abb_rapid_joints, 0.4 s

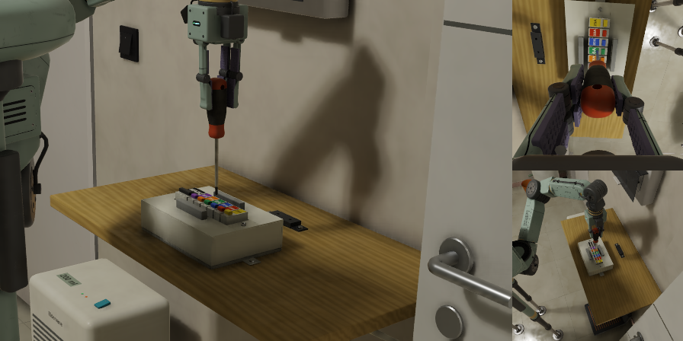R joints -40 120 57 102 -129 -110 30, 571 -145 255, 0 0 -100, -95 31 0, 30. Torso joints 620. Base. Camera -564 -897 543, 82 49 -29, 52 -85 3
MoveAbsJ [-40.4,120.1,57.5,102.4,-128.7,-110.1,29.7], vmax, fine, tool0;
g_MoveTo 30.1;
Set_torso [619.6];
Set_base [0.0,0.0,0.0];

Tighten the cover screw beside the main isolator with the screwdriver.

MoveAbsJ [-45.1,121.2,57.9,102.3,-129.8,-109.4,-17.9], vmax, fine, tool0;
g_MoveTo 20.3;
Set_torso [618.8];
Set_base [-0.1,0.1,0.0];
